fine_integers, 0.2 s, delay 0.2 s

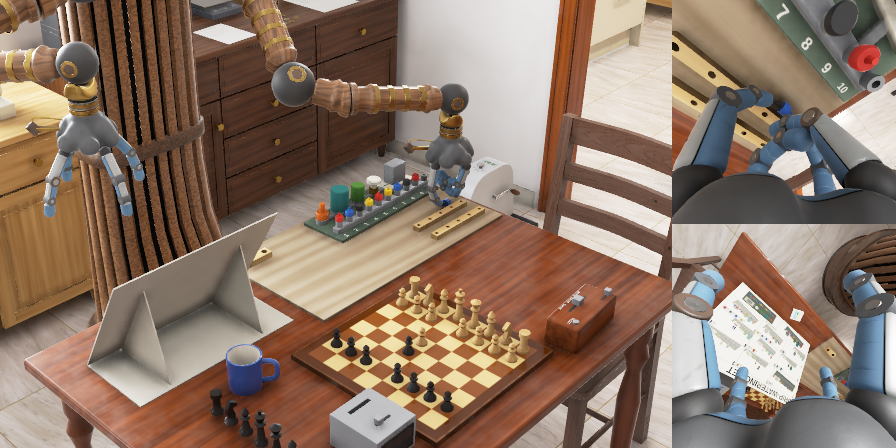R 450 -498 1089, 0 0 -100, 0 100 0, 195, tips 0 -110 179, 109 0 179, 0 109 179, -109 0 179. L 657 442 791, 0 0 -100, -100 0 0, 0, tips 0 -16 156, 35 0 179, 0 24 112, -35 0 179. Base. Camera 2087 -1455 2042, -61 62 -49, 72 70 -1
45046,-49817,108926,-3,-31392,-25,19540,0,-10962,17891,10941,2,17898,2,10943,17897,-10942,2,17898,65670,44191,79133,22205,-22221,12,0,0,-1593,15603,3489,-8,17870,5,2400,11222,-3498,-23,17902,0,0,0

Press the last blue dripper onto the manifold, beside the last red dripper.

45023,-49825,108928,-3,-31403,-10,19540,0,-10955,17894,10935,2,17900,2,10935,17900,-10935,2,17900,65657,44172,78132,22205,-22222,-10,5,0,-1944,15177,3514,-8,17855,6,2630,11291,-3459,-23,17888,0,1,-1
